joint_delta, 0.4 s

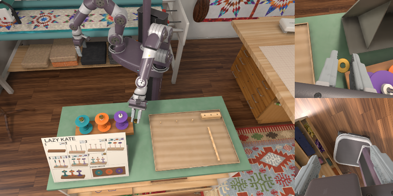R joints 58 -18 49 107 0 43 10, 204 -418 1031, 0 0 -100, -93 -38 0, 94. L joints 7 -2 47 92 -74 7 -102, 539 278 1065, 63 20 -75, 27 -96 -3, 24. Torso joints 736. Base. Camera 993 588 2021, -53 -28 -80, -50 87 2

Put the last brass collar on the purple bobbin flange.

R500500500500501500499500 L362557369567612568497476 B500500500
